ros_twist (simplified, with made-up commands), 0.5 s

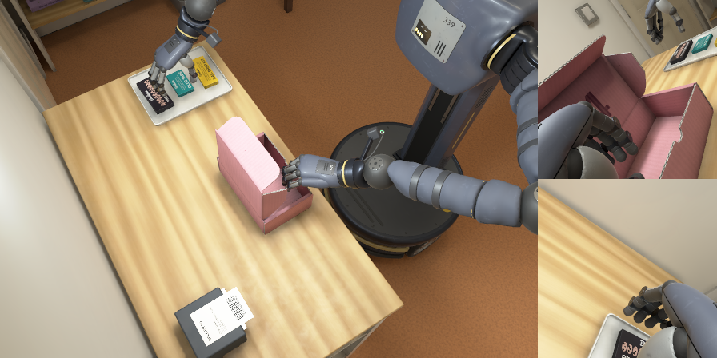R 653 -321 897, 4 10 -99, 100 -2 4, 71, tips 15 4 125, 21 90 125, 4 90 125, -13 91 122, -27 92 108. L 531 74 885, 26 -29 -92, -65 65 -39, 20, tips 15 -30 124, 21 -64 125, 4 -65 125, -12 -65 122, -27 -67 110. Base. Camera 865 504 1891, -24 -41 -88, -85 52 -1

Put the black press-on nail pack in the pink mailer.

right_twist: {linear: {x: 0.099, y: -0.160, z: -0.066}, angular: {x: -0.16, y: 0.06, z: 0.10}}
right_gripper: {position: 0.071}
right_thumb: {thumb_x: 0.000, thumb_y: 0.000, thumb_z: 0.000}
right_index: {index_x: 0.000, index_y: 0.000, index_z: 0.000}
right_middle: {middle_x: 0.000, middle_y: 0.000, middle_z: 0.000}
right_ring: {ring_x: 0.000, ring_y: 0.000, ring_z: 0.000}
right_little: {little_x: 0.000, little_y: 0.000, little_z: 0.000}
left_twist: {linear: {x: 0.012, y: 0.080, z: -0.019}, angular: {x: -0.40, y: -0.20, z: -0.93}}
left_gripper: {position: 0.020}
left_thumb: {thumb_x: 0.000, thumb_y: 0.000, thumb_z: 0.000}
left_index: {index_x: 0.000, index_y: 0.000, index_z: 0.000}
left_middle: {middle_x: 0.000, middle_y: 0.000, middle_z: 0.000}
left_ring: {ring_x: 0.000, ring_y: 0.000, ring_z: 0.000}
left_little: {little_x: 0.000, little_y: 0.000, little_z: 0.000}
cmd_vel: {linear: {x: 0.000, y: 0.000}, angular: {z: 0.000}}
